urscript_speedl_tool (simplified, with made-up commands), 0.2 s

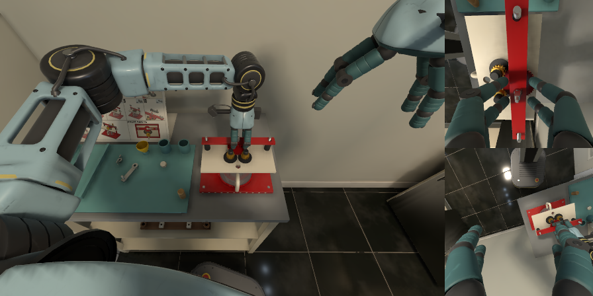R 219 166 221, 0 100 0, -95 0 30, 112, tips 19 -66 131, 19 66 131, -19 66 131, -19 -66 131. L 53 416 367, 0 100 0, 2 0 100, 31, tips 19 23 131, 19 -24 131, -19 -23 131, -19 23 131. Base. Camera 586, 0 78 63, 100 0 0

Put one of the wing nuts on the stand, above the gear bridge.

right: speedl(in_tool([0.000, 0.000, 0.000, 0.00, 0.00, 0.00]), a=5)
right: rq_move(0)
right: set_thumb([0.000, 0.000, 0.000])
right: set_index([0.000, 0.000, 0.000])
right: set_middle([0.000, 0.000, 0.000])
right: set_ring([0.000, 0.000, 0.000])
left: speedl(in_tool([0.003, 0.000, -0.062, 0.00, 0.00, 0.00]), a=5)
left: rq_move(185)
left: set_thumb([0.000, 0.000, 0.000])
left: set_index([0.000, 0.000, 0.000])
left: set_middle([0.000, 0.000, 0.000])
left: set_ring([0.000, 0.000, 0.000])
set_base([0.000, 0.000, 0.00])
